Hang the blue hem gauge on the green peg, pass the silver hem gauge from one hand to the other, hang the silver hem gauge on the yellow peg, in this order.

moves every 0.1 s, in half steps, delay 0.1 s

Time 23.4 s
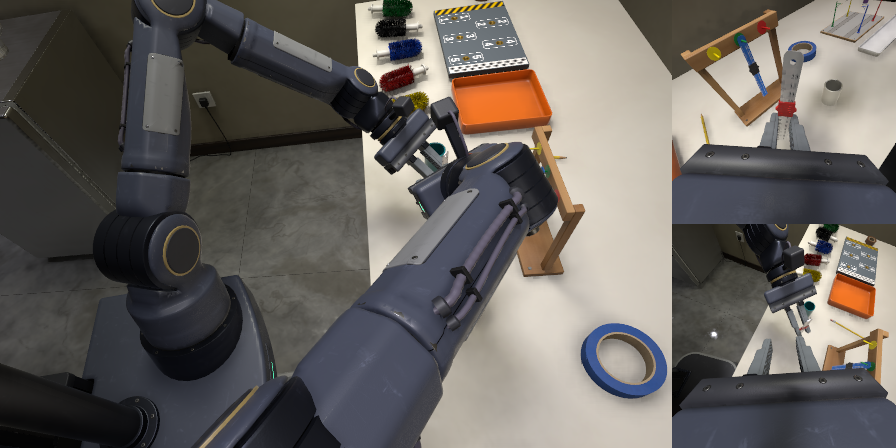C555 R519625347486572568591483538033e484560248 L531654369568554451432521430014e430572394

R474496452492534506500 L538502502489464498500
R475496450492536506500 L538502502490464499500
R477496454495534506500 L537500504490464499500
R480498457495532506500 L538502502489464498500
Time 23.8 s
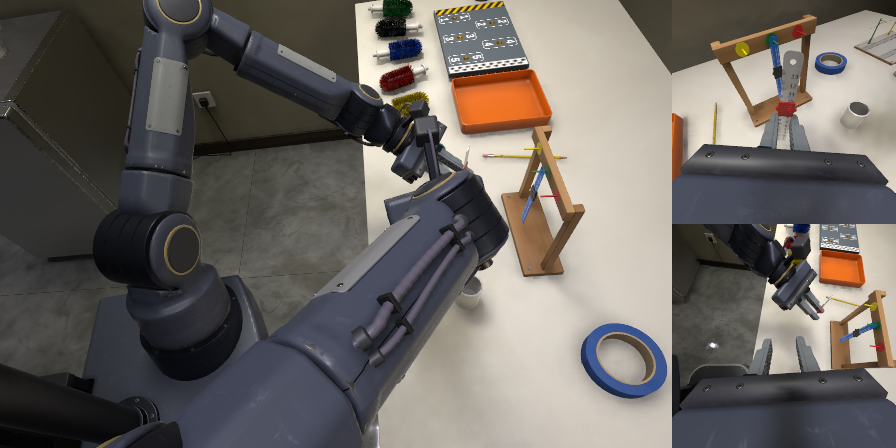C555 R514624338500575566598489513033e474549241 L539655370579550466453515413014e430578397

R484498467496522504500 L538502502489464498500
R489498479497514503500 L537502504490464499500
R494498489 L537502504489464501500e511596524
L537502504490464499500
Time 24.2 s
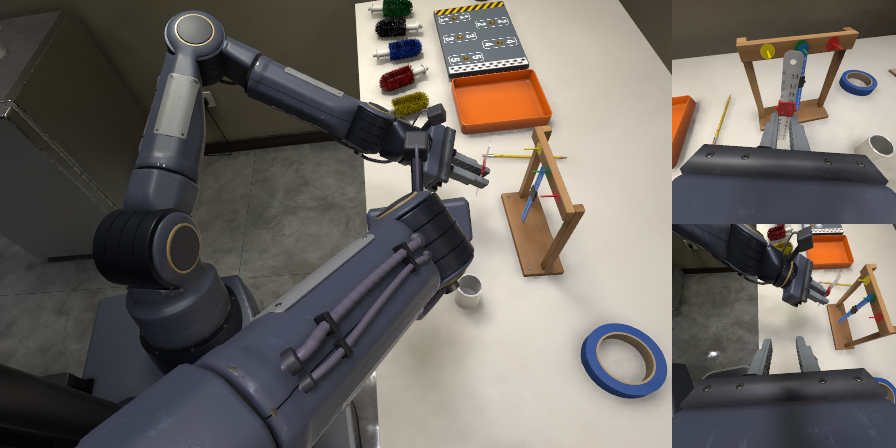C555 R511624332507577564600492498033e466543238 L548656370586548484478507403014e429595404

L540510504491468498500
L540520504491472498500
L531526501496482499500
L521524498
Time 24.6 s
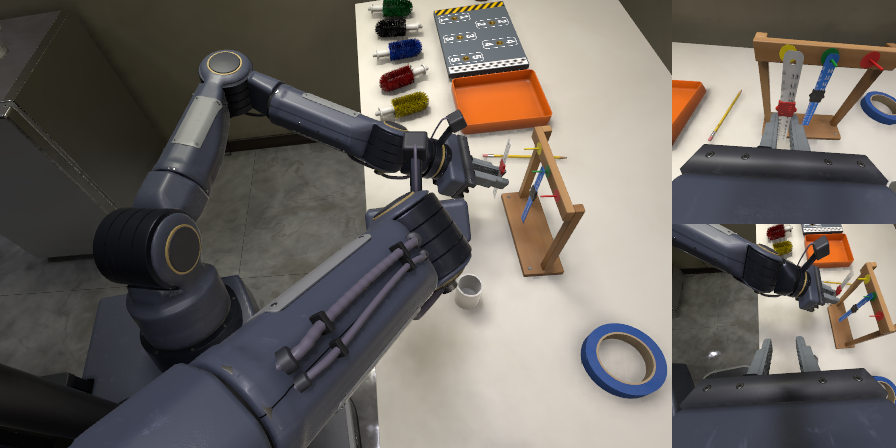C555 R511624332507577564600492498033e465543238 L556659371588547499499501400014e435615406

L515516498500500500500
L514506499
L508500497
hold
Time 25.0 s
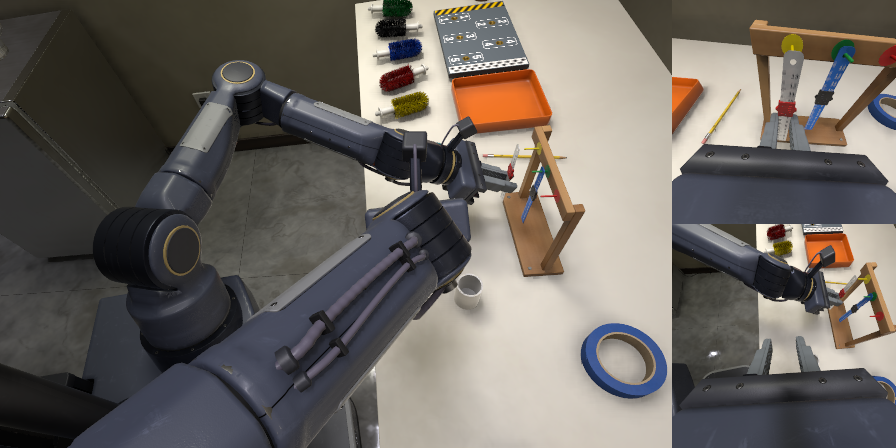C555 R511624332507577564600492499033e465543238 L560663372588547500500500400014e439620405

hold
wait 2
L504498498
L508498500
L511498499
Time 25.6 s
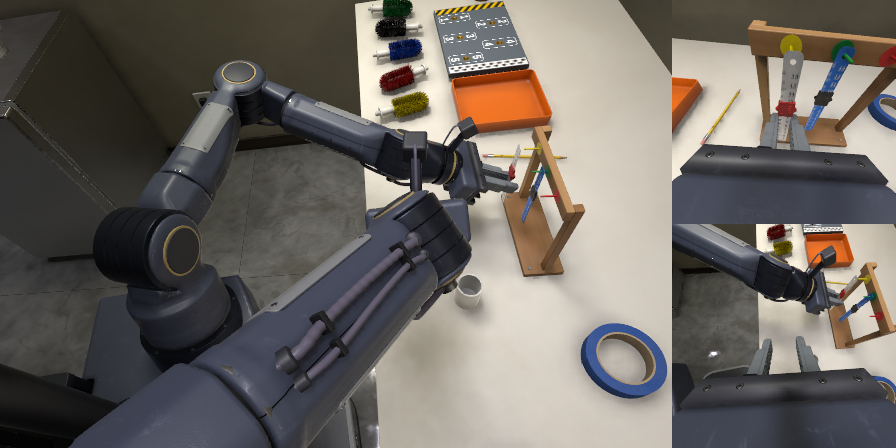C555 R511624332507577564600492499033e465543238 L560663371588547500500500400014e439620405

L511498499
L513500498
L514500497
L514500497
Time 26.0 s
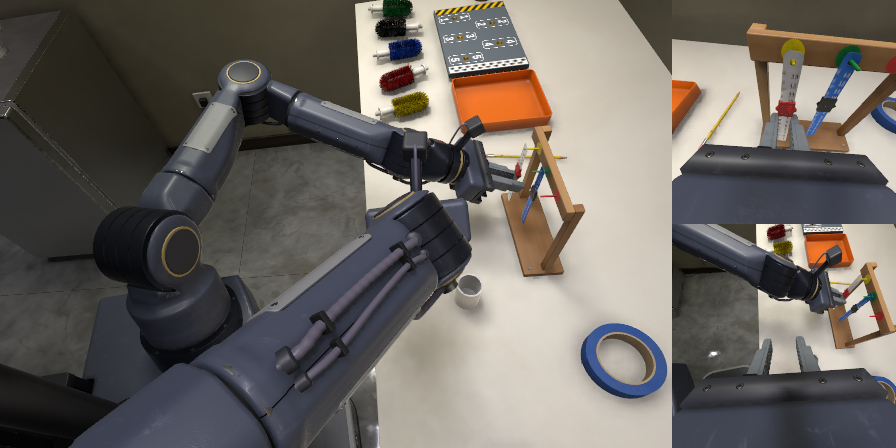C555 R511624332507577564600492499033e465543238 L563663372588547500500500400014e442619404

L511498499
L507498498
L504498498
hold
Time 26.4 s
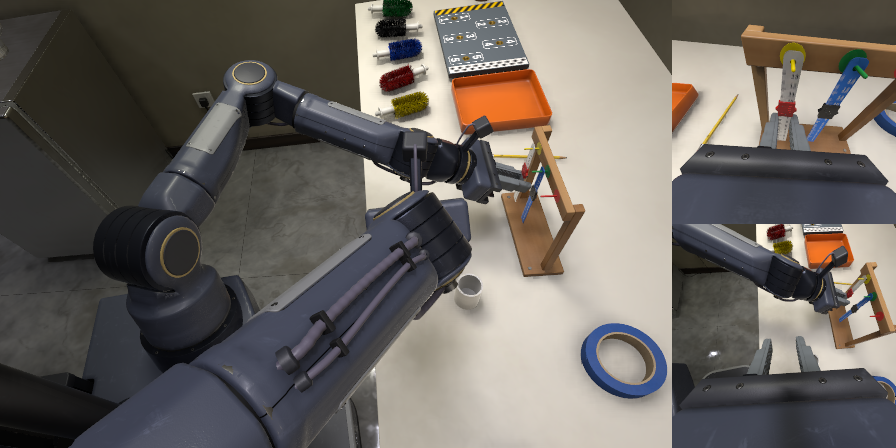C555 R511624332507577564600492499033e465543238 L566663372588547500500500400014e444619403

hold
hold
L499498499500500500520
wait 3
L497498497
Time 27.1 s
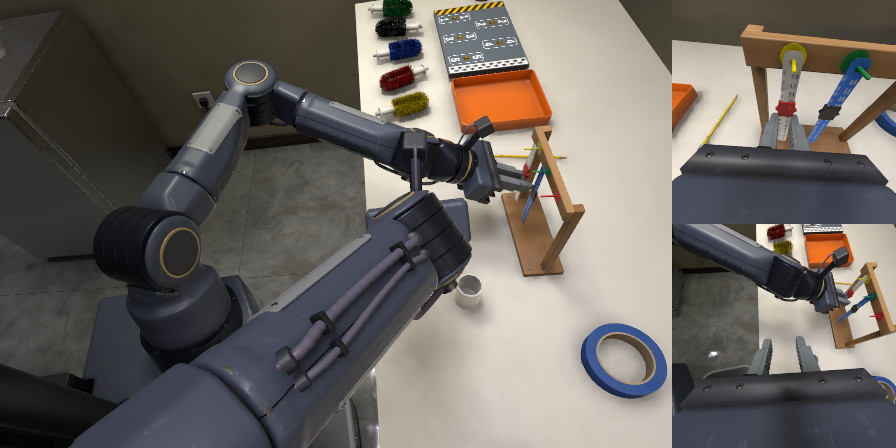C555 R511624332507577564600492499033e465543238 L567663372588547500500500400014e445619403

hold
hold
hold
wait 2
L486490498
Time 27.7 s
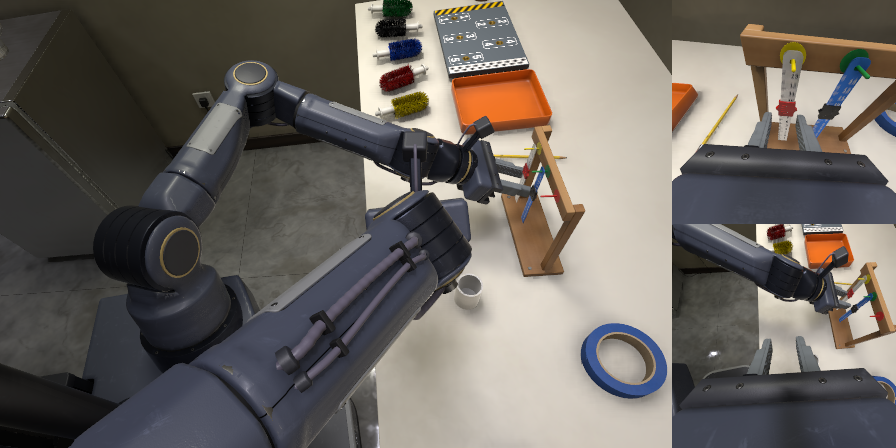C555 R511624332507577564600492499033e465543238 L566663372588547500500500400034e445619403

L470482497500500500525
L450472498
L438462497
L426452498
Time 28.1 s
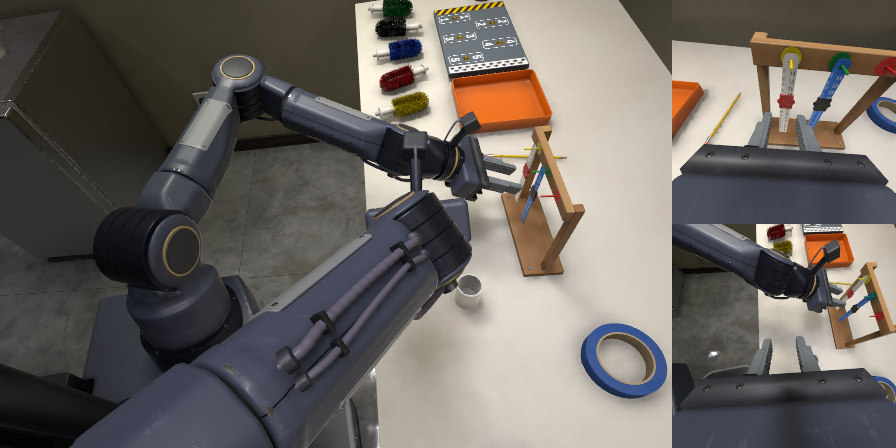C555 R511624332507577564600492499033e465543238 L559659372588547500500500400034e440617405

L425450497
L440460497e442468507
L459474498e463480502
L480486498
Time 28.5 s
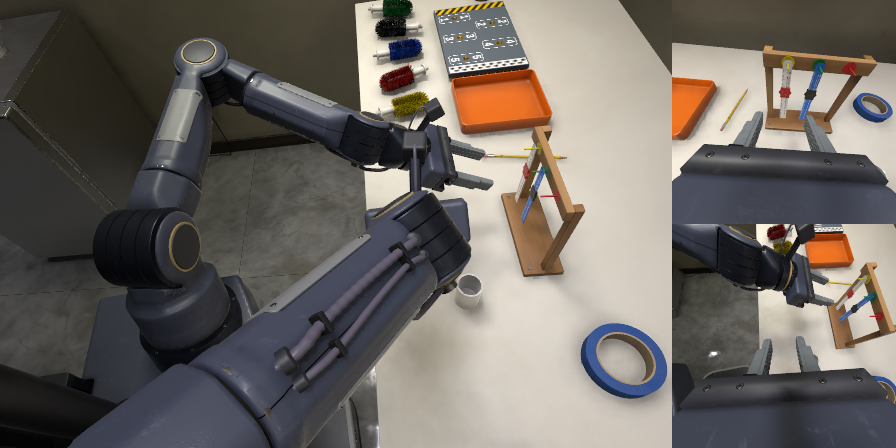C555 R511624332507577564600492499033e465543238 L545650372588547500500500400059e426608407

hold
hold
hold
hold
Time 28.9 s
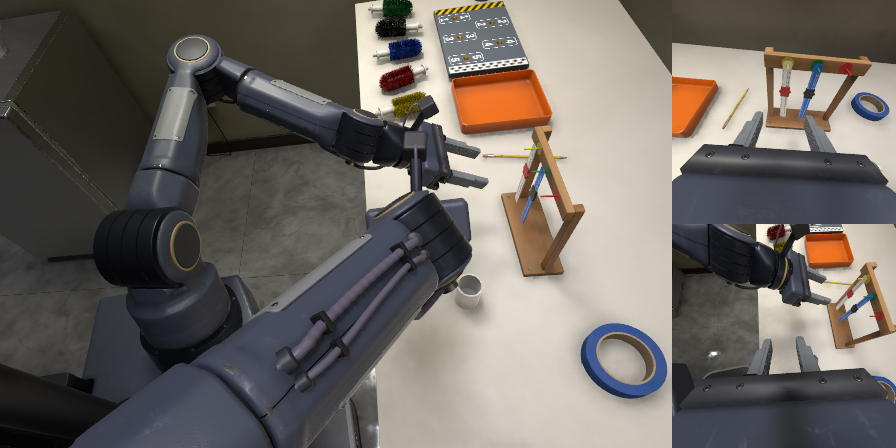C555 R511624332507577564600492499033e465543238 L544650372588547500500500400059e424607407

hold
hold
hold
hold
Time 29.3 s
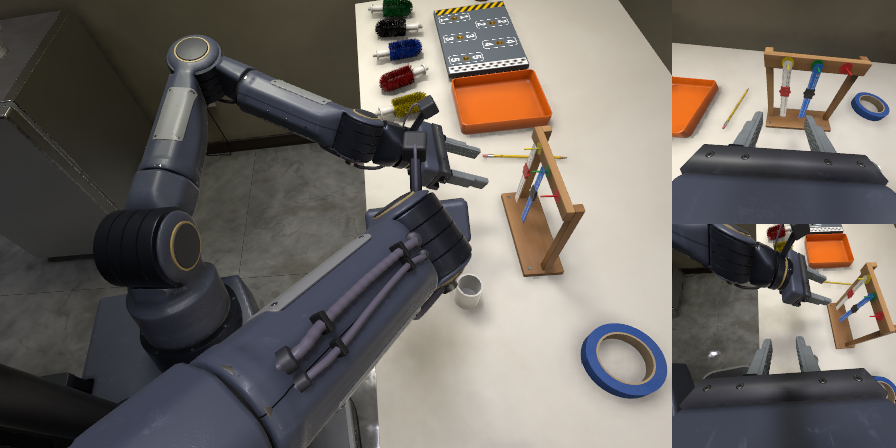C555 R511624332507577564600492499033e465543238 L544650372588547500500500400059e424606407

hold
hold
hold
hold
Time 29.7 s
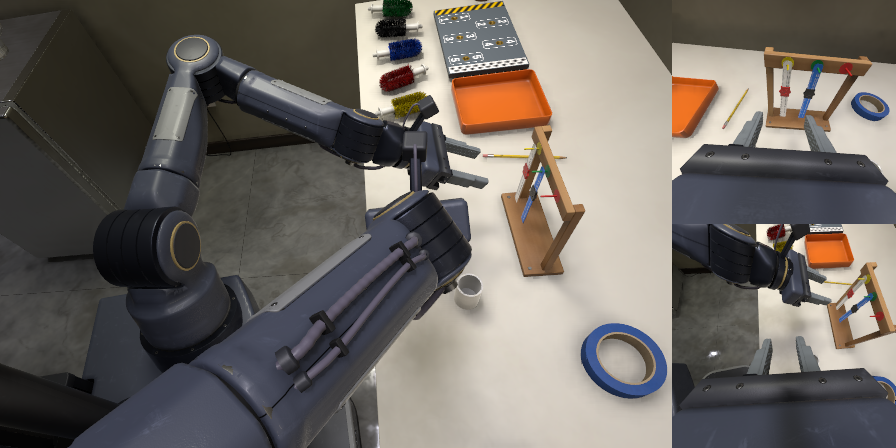C555 R511624332507577564600492499033e465543238 L544650372588547500500500400059e424606407

done
